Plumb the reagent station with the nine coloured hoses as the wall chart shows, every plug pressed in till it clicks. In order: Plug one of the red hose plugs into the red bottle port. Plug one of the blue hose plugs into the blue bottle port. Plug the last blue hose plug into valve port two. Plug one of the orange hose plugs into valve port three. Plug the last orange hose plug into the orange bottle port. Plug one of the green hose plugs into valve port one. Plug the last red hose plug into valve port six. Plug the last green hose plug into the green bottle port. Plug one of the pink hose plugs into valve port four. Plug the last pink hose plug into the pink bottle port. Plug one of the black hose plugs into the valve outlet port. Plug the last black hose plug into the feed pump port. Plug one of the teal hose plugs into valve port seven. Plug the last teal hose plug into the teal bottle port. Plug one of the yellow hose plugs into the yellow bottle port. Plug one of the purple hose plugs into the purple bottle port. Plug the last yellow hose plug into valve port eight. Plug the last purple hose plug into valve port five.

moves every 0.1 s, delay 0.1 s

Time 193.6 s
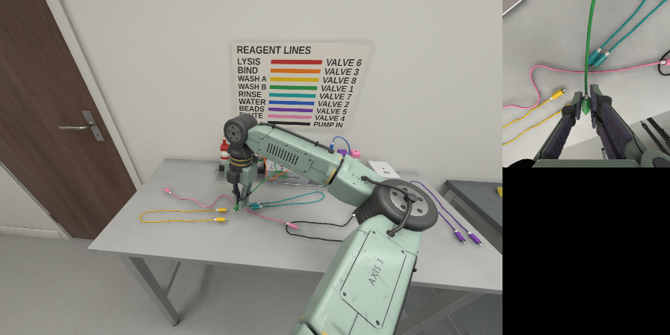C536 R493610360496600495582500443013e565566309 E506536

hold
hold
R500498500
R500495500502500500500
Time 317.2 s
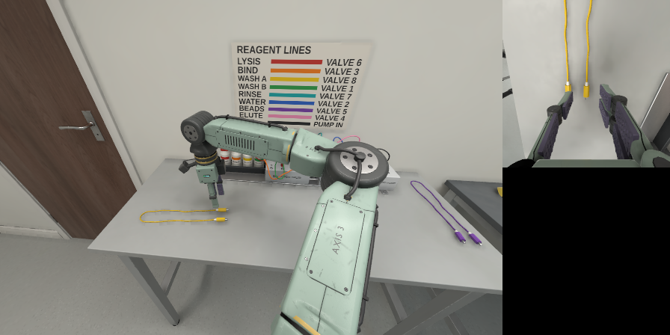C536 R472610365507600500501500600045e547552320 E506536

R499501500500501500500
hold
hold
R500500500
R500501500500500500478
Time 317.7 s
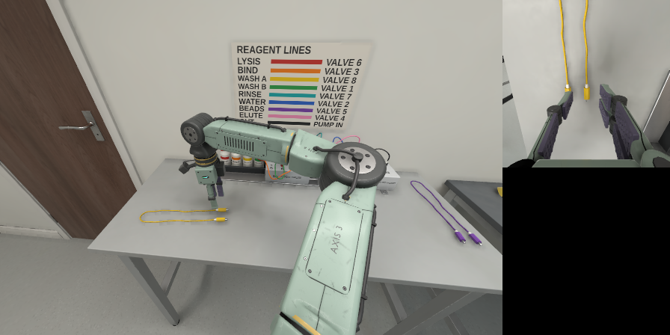C536 R472610365507600500503500600045e546553321 E506536

R500502500
R500504500
R501510500501499500500
R501517500
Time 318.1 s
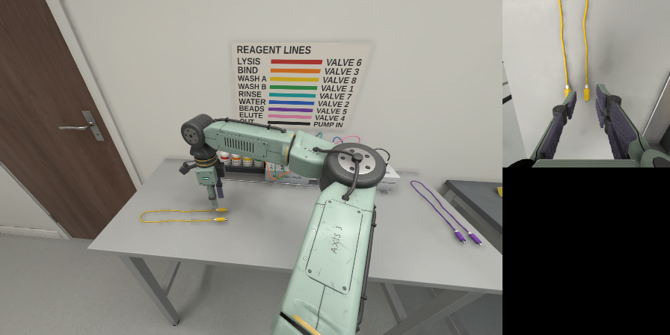C536 R472612365507600500503500600029e546553321 E506536

R501521500500499500500e502506501
R501520501500499499500
R500516500
R500512500
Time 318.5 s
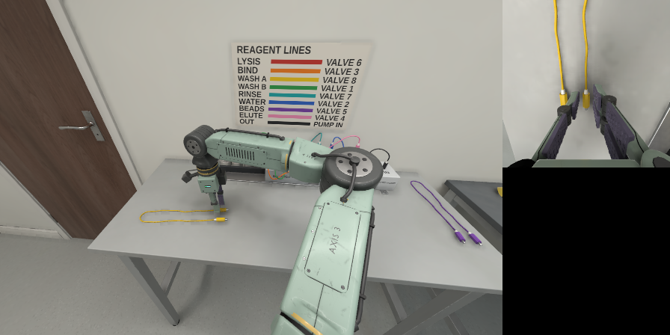C536 R472620365508600500501500600023e547556321 E506536

R500507500
R500503500
hold
hold
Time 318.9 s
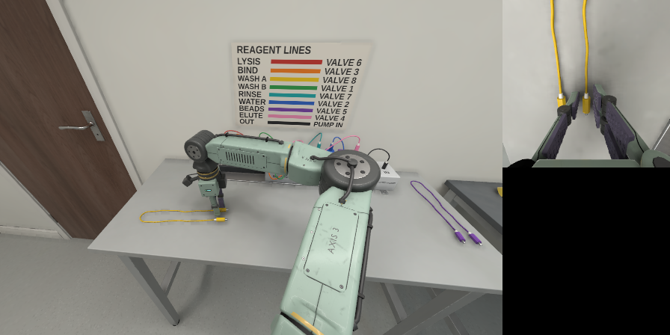C536 R472622365507600500501499600023e547557322 E506536

R500500500500500500477
hold
hold
hold
hold
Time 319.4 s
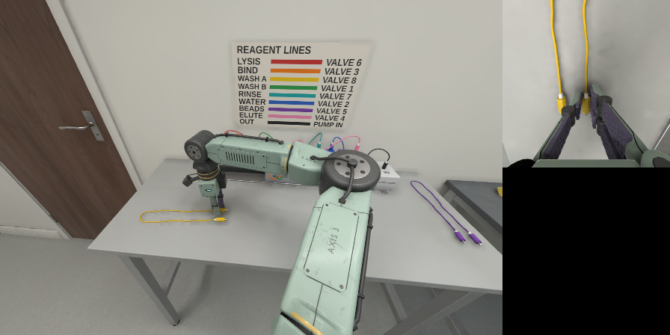C536 R472622365507600500501499600013e547557322 E506536

hold
R500499500
R500497500
R500491500
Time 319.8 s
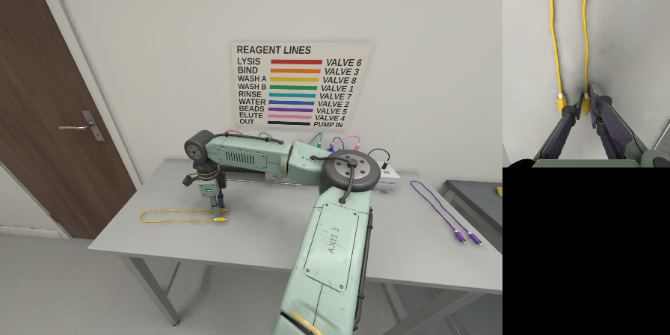C536 R472622365507600500501500600013e547557322 E506536

R500483500
R500477500
R500475500
R500479500
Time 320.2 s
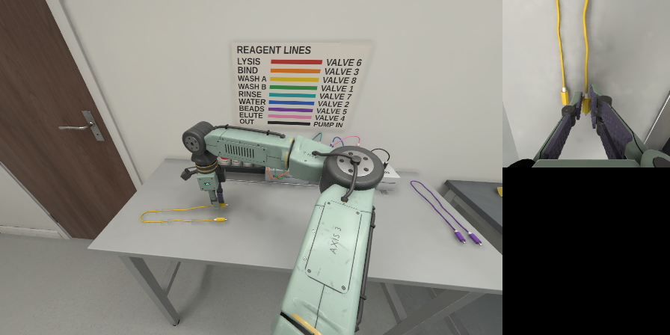C536 R472615365507600501501499600013e547555321 E506536

R501487500
R500495500
R500499500
hold
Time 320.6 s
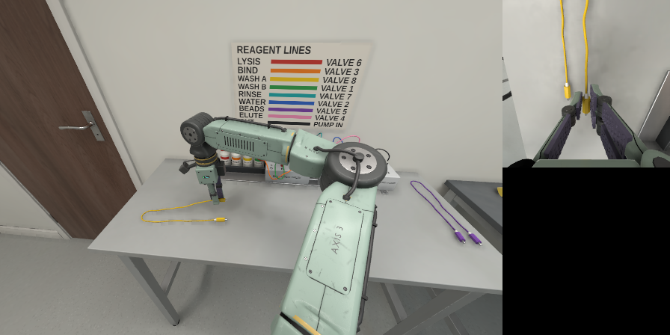C536 R472610365507600500501499600013e546553320 E506536

hold
R500498500500499500500e499496499
R500496500500497500500
R500491501500490500500
R501486501500481500500
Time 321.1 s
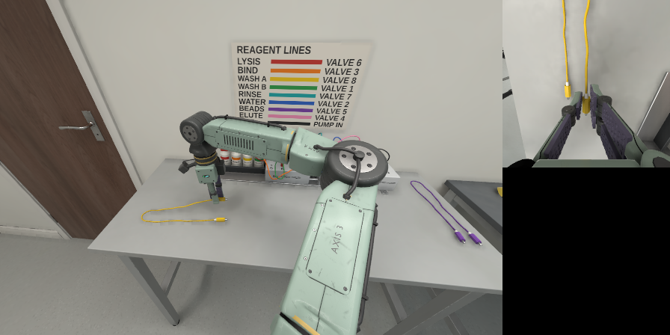C536 R472609365507600501498500600013e546551320 E506536

R501483501499470499500
R501482501499463499500e499498500
R500482501499458498500e499498500
R501482501499457498500e499499500
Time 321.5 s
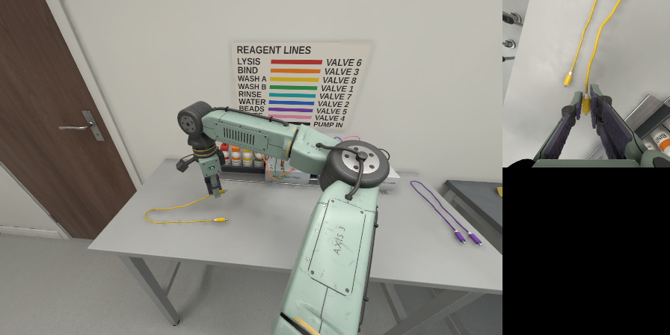C536 R473602366508600503455501589013e546552320 E506536

R501482501499456497500e499501501
R501483502499456497500e499501501
R501483503499456497500e499501501
R502483503499457496500e498500501
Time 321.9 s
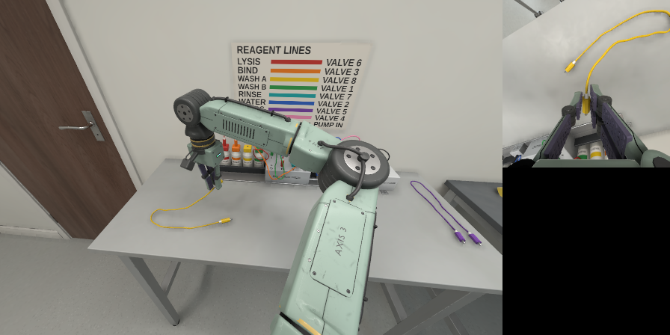C536 R473594366508599507411504545013e546551320 E506536

R502483503499456495500e498500501
R502483503499455495500e498499501
R503484504499456495500e499498500
R504483505499456495500e500488495
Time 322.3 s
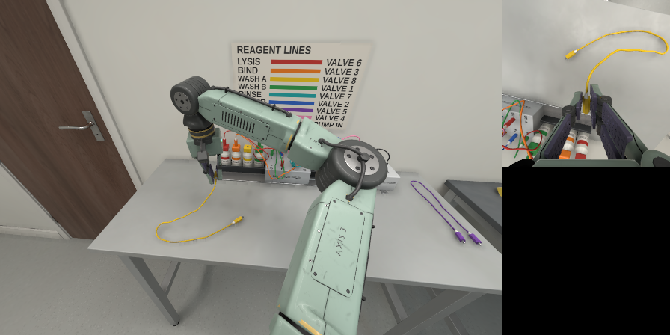C536 R474587368509599510402511483013e545552321 E506536

R504483505499457494500e499485494
R504483505499457494500e498491497
R504484506499456493500e498498500
R504485508498456493500e498500501
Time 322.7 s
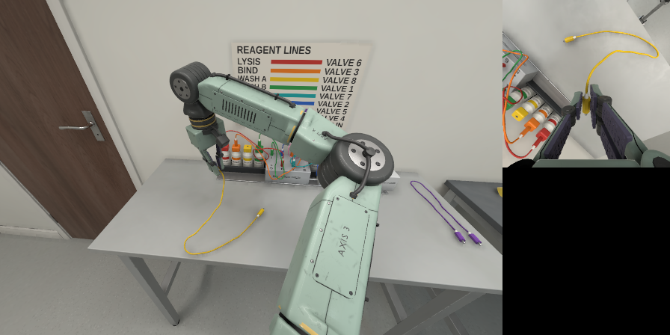C536 R476580370509599514432517429013e545547319 E506536

R505485508498456492500e497500502
R505485509499456492500e498500501
R507487510499457491500e498500501
R507488511498456491500e499491496
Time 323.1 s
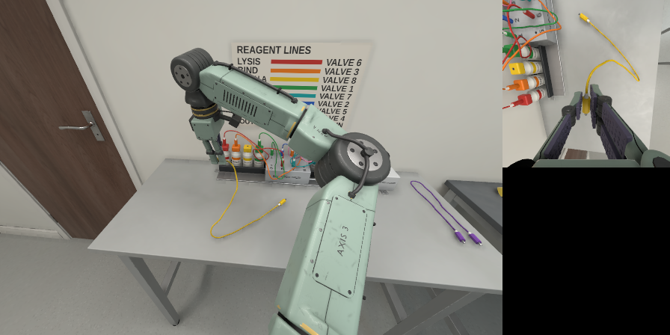C536 R478574373510598518488519402013e544547320 E506536

R507489511498457491500e501486493
R508490512499457491500e501491495
R508492513499457490500e500499499
R508494514498457490500e499502501
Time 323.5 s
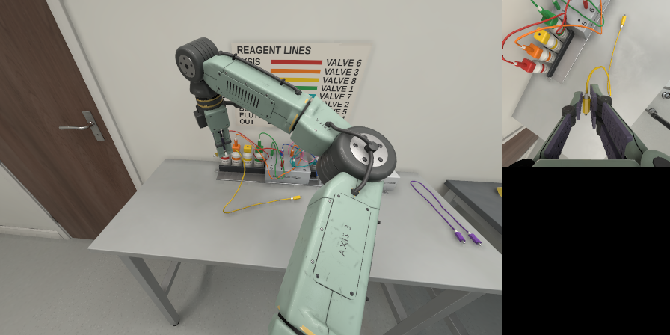C536 R481569378511597521549513414013e544544318 E506536

R508495515498456489500e499502502
R509496515498457489500e500503502
R509499516498457488500e500503502
R509501516499458488500e501503501
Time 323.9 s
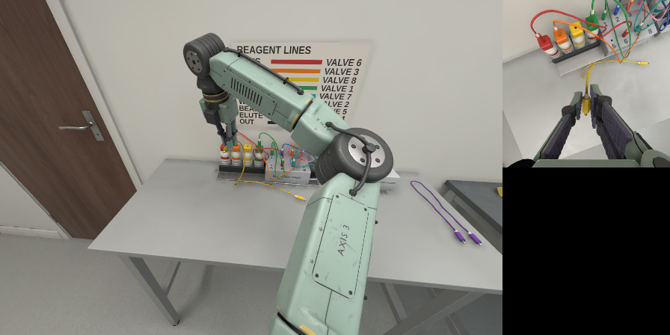C536 R485568384512596525591500458013e543545319 E506536

R508502516501461488500e503503500
R508503516504468489500e506505499
R508504518510478490500e512504495
R509506519517489493500e518505491
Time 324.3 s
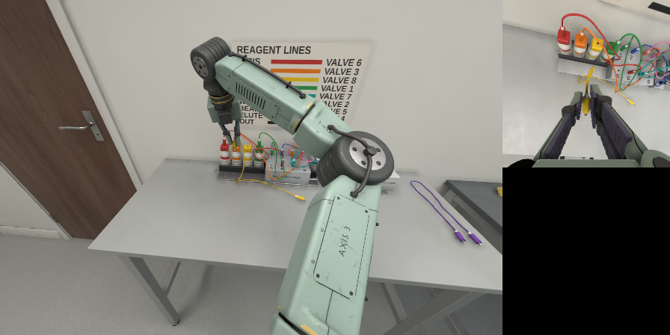C536 R488569391513593533598483508013e545546319 E506536

R508506518521498497500e522510490
R507507517524503500500e522517492
R506507517525505501500
R506508516526506502500
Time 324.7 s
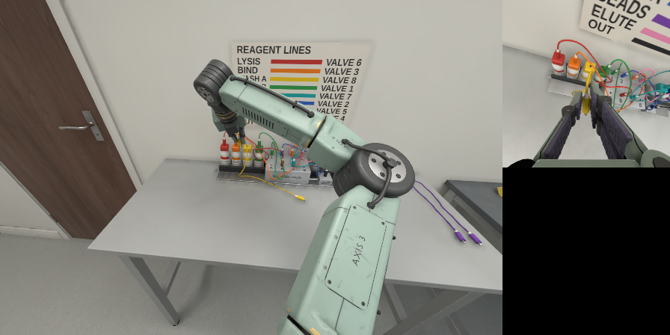C536 R492571398517578560597477503013e552550316 E506536

R505507515526505504500
R505508515526504504500
R505509515526504504500
R505509514526504505500
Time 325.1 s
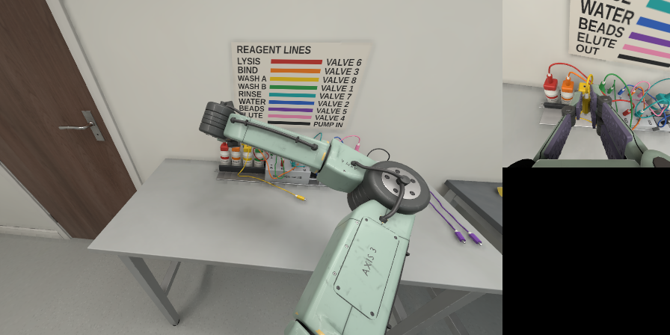C536 R494574405519552583598482489013e560558312 E506536

R504510514526502506500
R504510515525501505500
R503511517521501504500
R503511519518501504500
